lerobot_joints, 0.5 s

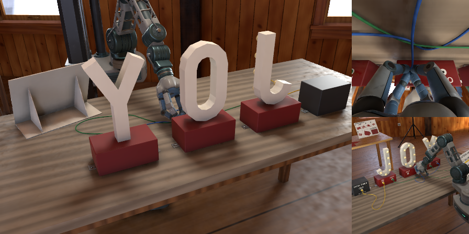R joints 90 -25 25 119 8 -9 -36, 234 -658 52, 17 -69 -71, 81 -32 50, 4, tips 0 -15 156, 13 0 157, 0 8 155, -10 0 155. Torso joints 536. Base. Camera 59 -1667 599, 14 87 -47, 98 -17 -3
{"j1.pos": 90.2, "j2.pos": -24.6, "j3.pos": 25.3, "j4.pos": 119.3, "j5.pos": 7.7, "j6.pos": -8.9, "j7.pos": -36.2, "grip.pos": 2, "thumb_x.pos": 0.0, "thumb_y.pos": -14.6, "thumb_z.pos": 156.2, "index_x.pos": 12.9, "index_y.pos": 0.0, "index_z.pos": 156.8, "middle_x.pos": 0.0, "middle_y.pos": 8.2, "middle_z.pos": 154.5, "ring_x.pos": -9.6, "ring_y.pos": 0.0, "ring_z.pos": 155.2, "t1.pos": 536.1, "forward.pos": 0.0, "left.pos": 0.0, "turn_left.pos": 0.0}

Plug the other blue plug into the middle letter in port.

{"j1.pos": 90.1, "j2.pos": -24.2, "j3.pos": 26.1, "j4.pos": 117.8, "j5.pos": 7.5, "j6.pos": -8.1, "j7.pos": -36.6, "grip.pos": 5, "thumb_x.pos": 0.0, "thumb_y.pos": -16.5, "thumb_z.pos": 156.4, "index_x.pos": 14.4, "index_y.pos": 0.0, "index_z.pos": 155.5, "middle_x.pos": 0.0, "middle_y.pos": 15.0, "middle_z.pos": 155.7, "ring_x.pos": -14.9, "ring_y.pos": 0.0, "ring_z.pos": 155.8, "t1.pos": 536.1, "forward.pos": -0.1, "left.pos": 0.0, "turn_left.pos": 0.0}
